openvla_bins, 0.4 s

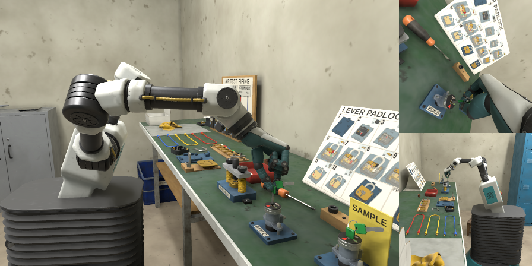R 173 122 651, 9 97 -22, 97 -4 22, 0, tips 15 38 124, 17 51 125, 7 45 63, -10 43 56, -22 42 51. Base. Camera 365, -2 -98 -19

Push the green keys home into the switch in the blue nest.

128 134 129 128 128 128 1 128 128 128 128 128 128 128 128 128 128 128 128 128 128 128 128 128 128
